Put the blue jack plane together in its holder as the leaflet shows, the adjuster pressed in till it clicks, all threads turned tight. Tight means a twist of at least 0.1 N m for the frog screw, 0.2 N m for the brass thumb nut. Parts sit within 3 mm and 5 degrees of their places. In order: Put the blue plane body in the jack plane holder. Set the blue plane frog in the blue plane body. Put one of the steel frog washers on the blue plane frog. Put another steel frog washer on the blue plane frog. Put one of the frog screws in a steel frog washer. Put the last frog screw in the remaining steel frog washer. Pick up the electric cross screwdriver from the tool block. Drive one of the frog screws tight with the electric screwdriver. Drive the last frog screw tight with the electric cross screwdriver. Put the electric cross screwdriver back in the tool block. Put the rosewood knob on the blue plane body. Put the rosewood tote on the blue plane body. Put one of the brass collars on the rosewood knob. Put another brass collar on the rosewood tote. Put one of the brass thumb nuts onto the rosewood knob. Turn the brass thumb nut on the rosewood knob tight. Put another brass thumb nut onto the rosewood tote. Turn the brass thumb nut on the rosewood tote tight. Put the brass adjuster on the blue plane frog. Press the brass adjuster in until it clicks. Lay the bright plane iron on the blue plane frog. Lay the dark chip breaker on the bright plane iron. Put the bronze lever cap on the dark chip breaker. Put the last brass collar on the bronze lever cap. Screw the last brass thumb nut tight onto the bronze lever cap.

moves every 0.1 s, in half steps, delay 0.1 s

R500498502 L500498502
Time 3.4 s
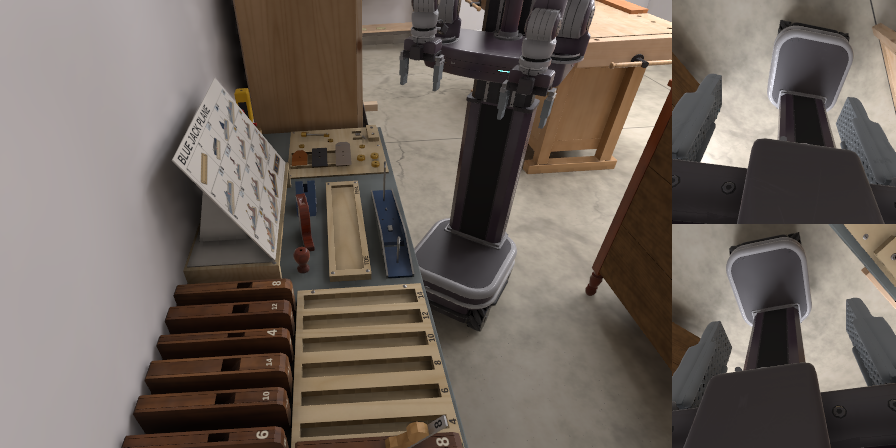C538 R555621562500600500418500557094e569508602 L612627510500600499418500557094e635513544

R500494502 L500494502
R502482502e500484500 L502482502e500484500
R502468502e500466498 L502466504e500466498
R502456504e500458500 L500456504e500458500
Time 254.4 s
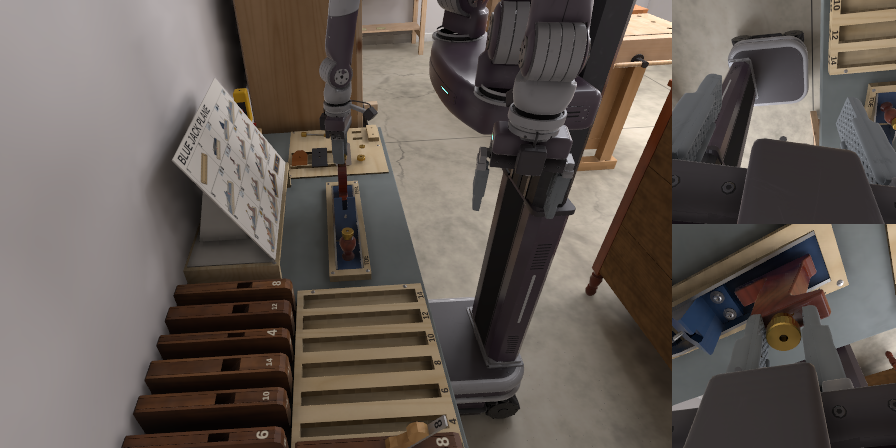C538 R493647505501600500521500598029e512524516 L562601383500600500403499524094e570485419

R529498487
R551498489
R540498498
R511498509
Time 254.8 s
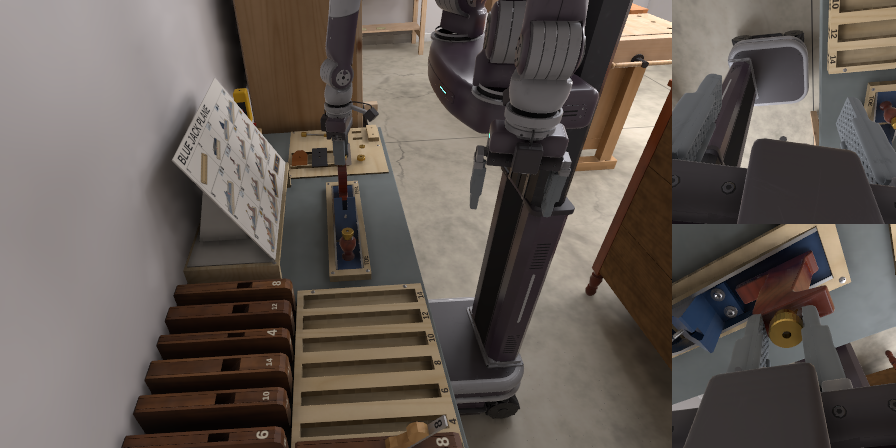C538 R498647503500600500521500598029e515523513 L562601384500600500403500524094e570485419

R474500517
R452500517
R462500506
R491500493
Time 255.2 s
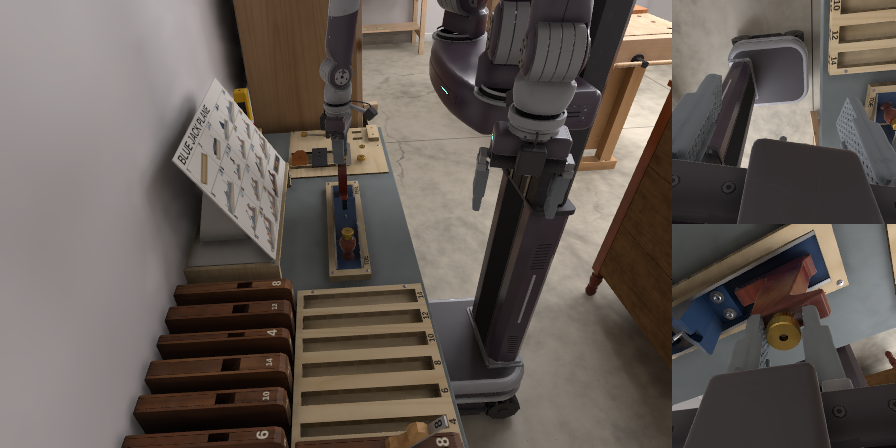C538 R492647505501600500521500598029e512524516 L562601383500600500403500524094e570485419

R531498487
R553498488
R540498498
R511498509
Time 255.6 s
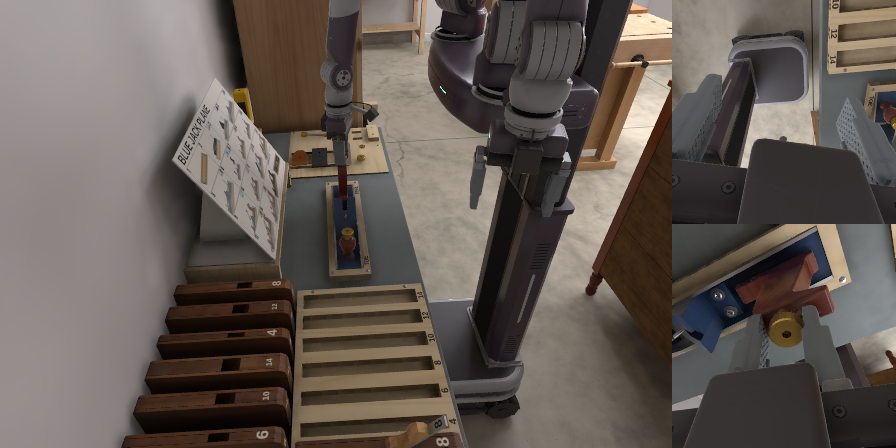C538 R498647503500600500521500598029e515523513 L562601384500600500403500524094e570485419

R474498517
R452500517
R460500506
R483500496
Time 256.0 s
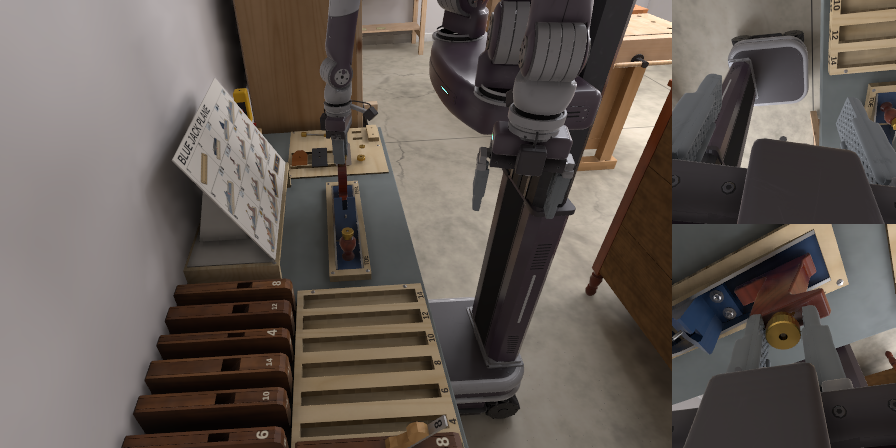C538 R492647505501600500521500598029e512524516 L562601383500600500403500524094e570485419

hold
R504498498
hold
hold
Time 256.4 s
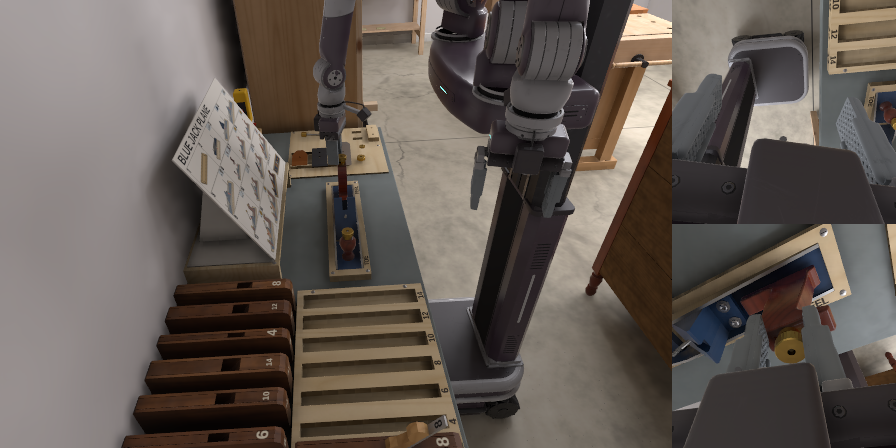C538 R491647504501600500521500598030e512524515 L562601384500600500403500524094e570485419

hold
R529498493
R553498488
R544498497
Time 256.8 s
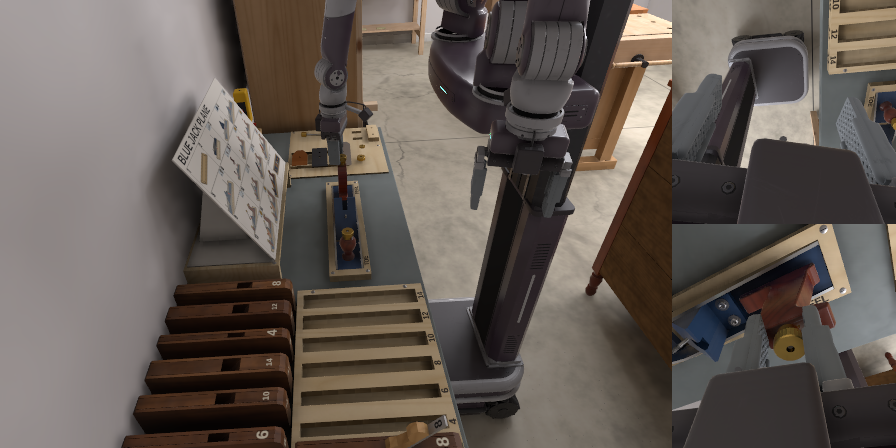C538 R493648504500600500521500598030e513524514 L562601384500600500403500524094e570485419

R515498509
R478498516
R452500517
R461500508
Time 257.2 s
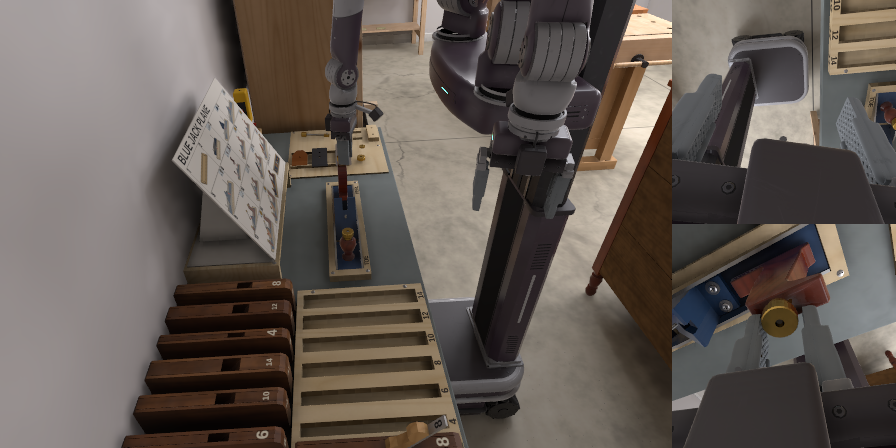C538 R495647504500600500521500598029e513524516 L562602383499600500403499524094e570485419

R489500495
R527498487
R551498487
R542498496
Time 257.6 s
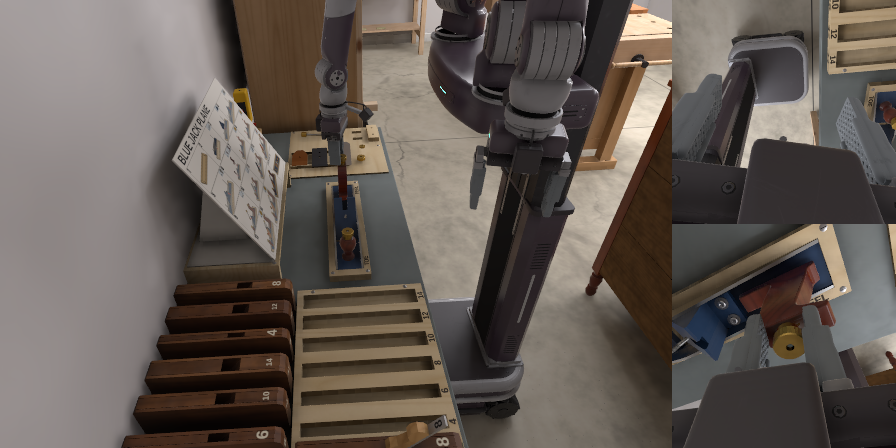C538 R495648503501600500521500598030e514523513 L561601384500600500403500524094e570485419

R513498509
R476498517
R452500517
R463500508
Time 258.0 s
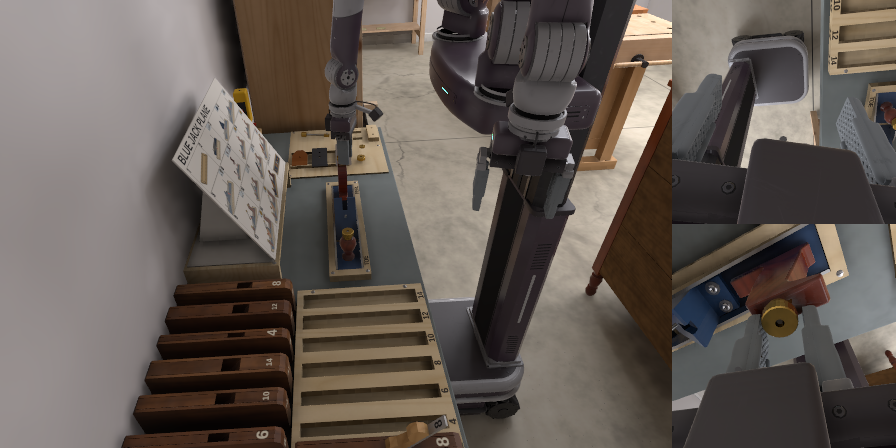C538 R495647504500600500521500598029e513524515 L562602383500600500403499524094e570485419

R487500495
R527498487
R551498487
R542498496
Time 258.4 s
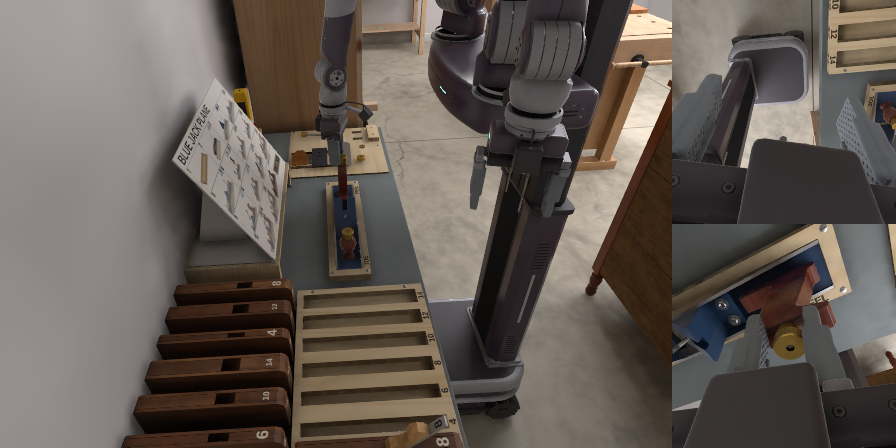C538 R495648503501600500521500598029e514523513 L562601384500600500403500524094e570485419

R515498509
R478500516
R452500517
R461500508
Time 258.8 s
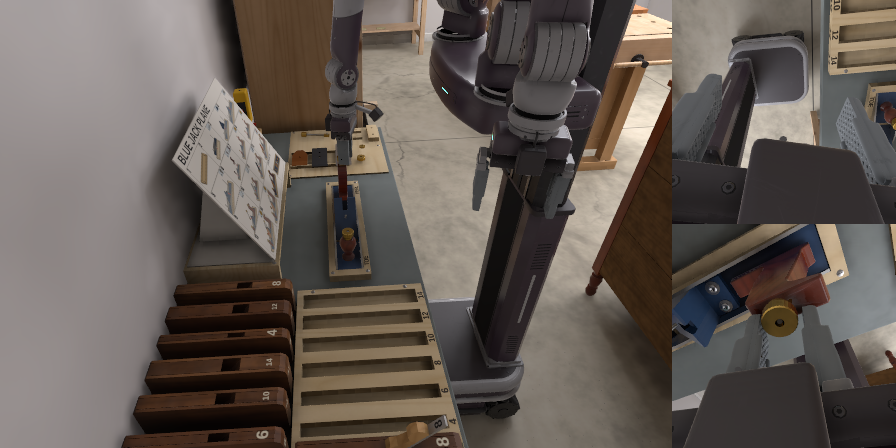C538 R496647504500600500521500598030e514523514 L562602383500600500403499524094e570485419

R487500495
R527498487
R551498489
R542498498
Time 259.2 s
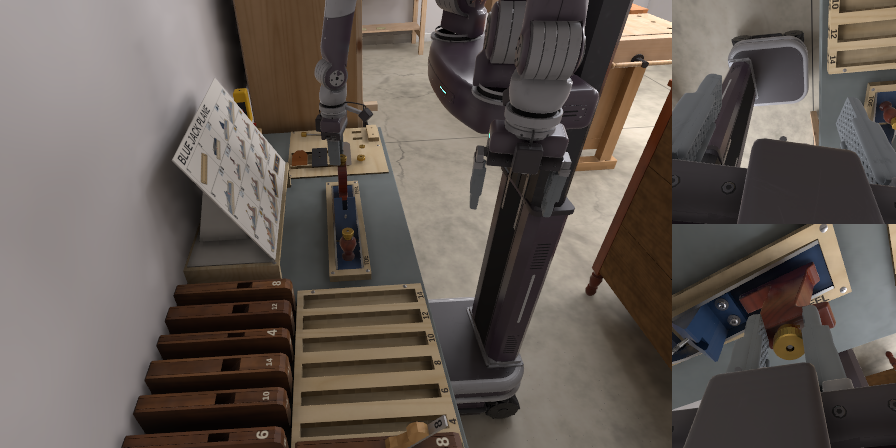C538 R493648504501600500521500598030e513524514 L561601384500600500403500524094e570485419

R515498509
R477498514
R452500517
R459500508
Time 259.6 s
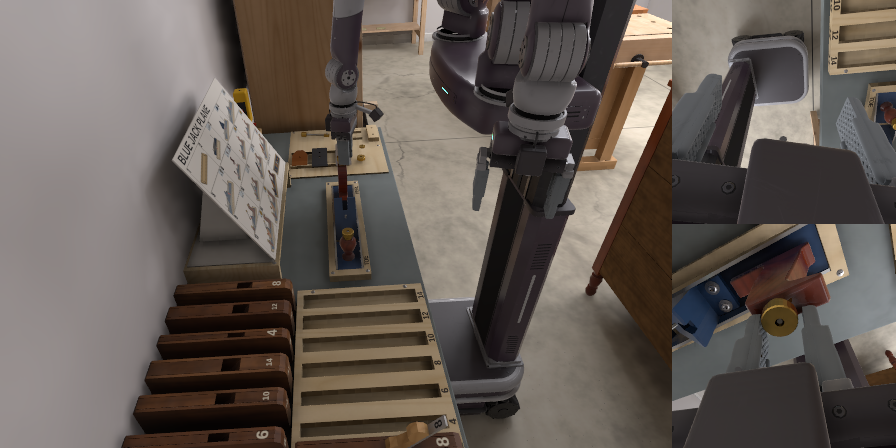C538 R495647504500600500521500598029e513524516 L562602383500600500403499524094e570485419

R487500495
R527498487
R553498486
R542498498
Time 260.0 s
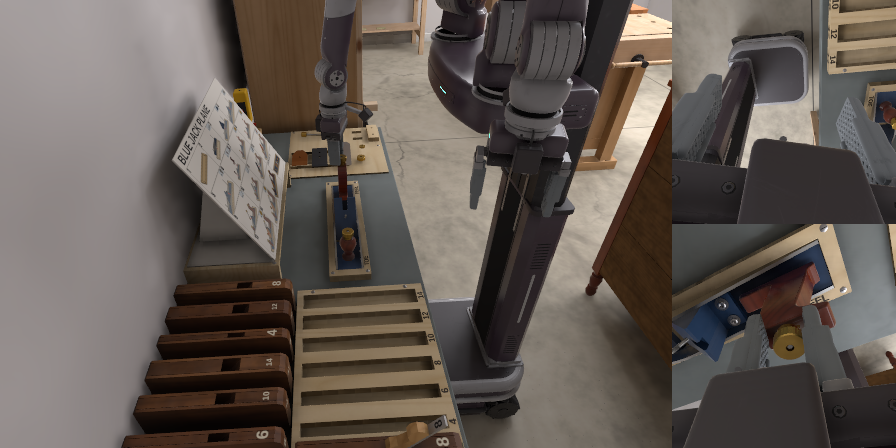C538 R493648504501600500521500598030e513524514 L561601384500600500403500524094e570485419

R513498511
R476500517
R452500517
R463500508
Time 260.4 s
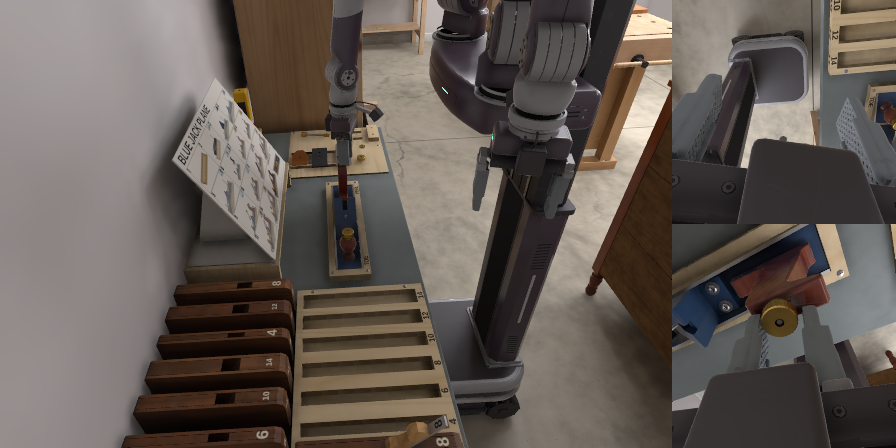C538 R495648504500600500521500598030e513524515 L562602383499600500403499524094e570485419

R487500495
R525498487
R551498487
R542498498
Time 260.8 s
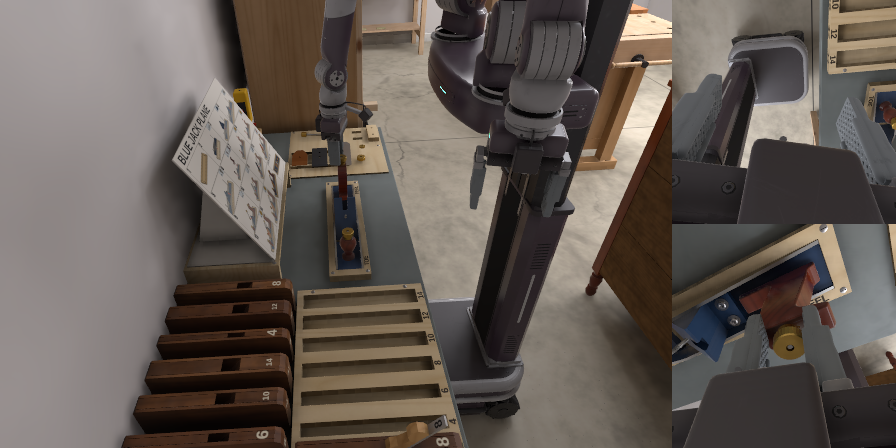C538 R493648504501600500521500598030e513524514 L561601384500600500403500524094e570485419

R515498509
R477498514
R452500517
R461500508
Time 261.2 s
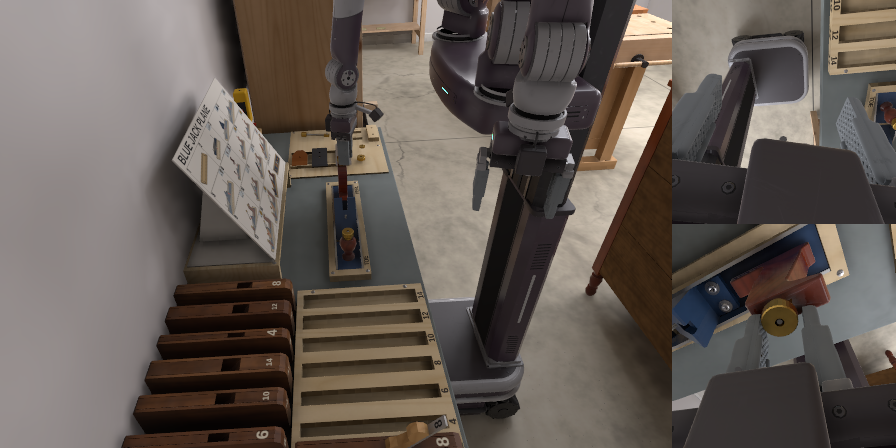C538 R495648504500600500521500598029e513524516 L562602383500600500403499524094e570485419

R481500496
hold
R504498498
hold
